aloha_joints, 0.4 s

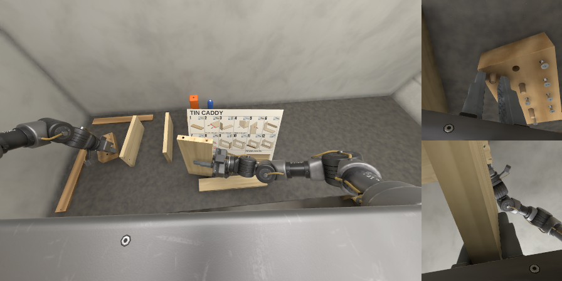R joints 40 30 -101 96 19 18 42, 394 47 167, 17 98 1, -98 17 0, 18. L joints 68 60 -107 81 -37 -8 99, 513 500 57, 26 -4 -97, 17 98 0, 17. Torso joints 863. Base. Camera 118 -3 764, 53 -2 -85, -3 -100 0
[1.183, 1.043, -1.876, 1.408, -0.647, -0.139, 1.731, 0.15, 0.701, 0.528, -1.760, 1.684, 0.328, 0.310, 0.731, 0.16, 0.863, 0.000, 0.000, 0.000]

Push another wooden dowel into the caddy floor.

[1.183, 1.043, -1.876, 1.408, -0.647, -0.138, 1.731, 0.00, 0.702, 0.525, -1.761, 1.681, 0.323, 0.306, 0.734, 0.00, 0.863, 0.000, 0.000, 0.000]
